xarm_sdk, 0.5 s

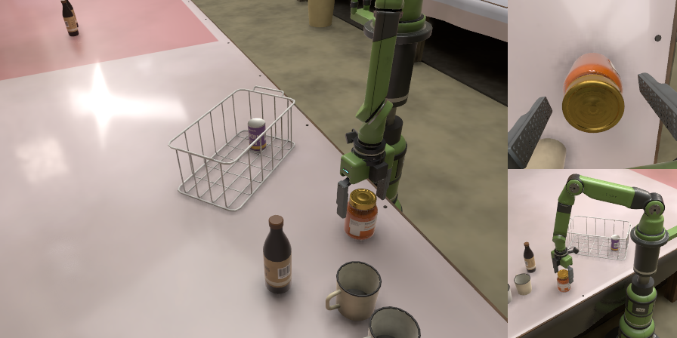R 266 305 89, 0 -1 -100, -99 -15 0, 104. Camera 705 900 723, -24 -77 -59, -94 34 -6
arm.set_servo_cartesian([265.7, 304.8, 89.4, 179.8, -0.4, -81.1])
arm.set_gripper_position(850)

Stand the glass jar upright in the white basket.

arm.set_servo_cartesian([265.2, 304.5, 51.4, 179.9, -0.3, -81.1])
